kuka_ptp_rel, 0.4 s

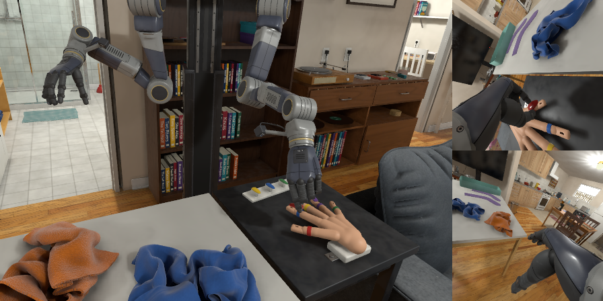R joints 17 -9 76 121 65 -98 -40, 227 -432 232, 36 15 -92, 87 -42 27, 96, tips 15 -12 123, 21 106 124, 4 106 125, -13 107 122, -28 104 102. L joints -28 31 37 68 -8 -53 -39, 619 152 87, 13 22 -97, -91 42 -2, 5, tips 15 -32 125, 16 -61 125, 7 -43 69, -10 -41 61, -21 -40 56. Torso joints 661. Base. Camera 1216 -168 510, -89 19 -41, 18 98 6

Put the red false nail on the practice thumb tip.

L: PTP_REL {A1 3.78, A2 2.57, A3 -1.40, A4 -4.77, A5 5.57, A6 -0.29, A7 -9.80}
L: GRIP(0.0)
